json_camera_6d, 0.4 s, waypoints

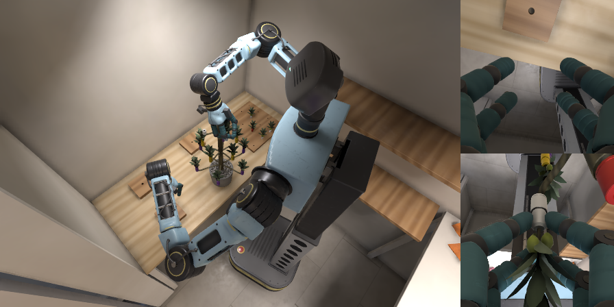R -4 -69 936, 36 68 64, 49 -72 49, 7, tips 18 -10 130, 19 13 130, -19 5 129, -19 -6 129. L -242 178 1030, -1 56 83, 50 -72 48, 39, tips 19 28 131, 19 -28 131, -19 -28 131, -19 28 131. Base. Camera 1201, 1 -56 -83
{"right": {"position": [-0.004, -0.069, 0.936], "rotation": [-0.794, -0.142, 0.591, 0.492, -0.722, 0.487], "gripper": 0.007, "thumb": [0.018, -0.010, 0.130], "index": [0.019, 0.013, 0.130], "middle": [-0.019, 0.005, 0.129], "ring": [-0.019, -0.006, 0.129]}, "left": {"position": [-0.242, 0.178, 1.030], "rotation": [-0.866, -0.418, 0.275, 0.500, -0.718, 0.484], "gripper": 0.039, "thumb": [0.019, 0.028, 0.131], "index": [0.019, -0.028, 0.131], "middle": [-0.019, -0.028, 0.131], "ring": [-0.019, 0.028, 0.131]}, "base": [0.000, 0.000, 0.000]}

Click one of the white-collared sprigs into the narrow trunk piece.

{"right": {"position": [-0.004, -0.070, 0.935], "rotation": [-0.792, -0.142, 0.594, 0.493, -0.723, 0.484], "gripper": 0.008, "thumb": [0.018, -0.012, 0.131], "index": [0.019, 0.015, 0.130], "middle": [-0.019, 0.007, 0.129], "ring": [-0.019, -0.008, 0.129]}, "left": {"position": [-0.241, 0.178, 1.029], "rotation": [-0.866, -0.419, 0.273, 0.500, -0.717, 0.485], "gripper": 0.039, "thumb": [0.019, 0.028, 0.131], "index": [0.019, -0.028, 0.132], "middle": [-0.019, -0.028, 0.132], "ring": [-0.019, 0.028, 0.131]}, "base": [0.000, 0.000, 0.000]}
